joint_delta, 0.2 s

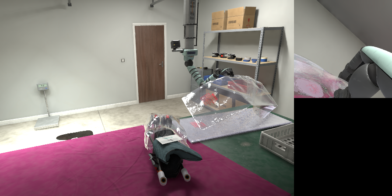R joints -118 39 101 26 -42 -20, -253 686 539, -13 84 -52, -8 52 85, 10, tips 13 24 124, 21 49 125, 5 49 127, -11 50 120, -36 85 110. Torso joints 312. Base. Camera 851 2563 967, -9 -95 -31, -99 11 -4

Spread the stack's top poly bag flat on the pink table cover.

R501535504491508492491t506536486i498480490m500488493r500498499l499502499 B500500500
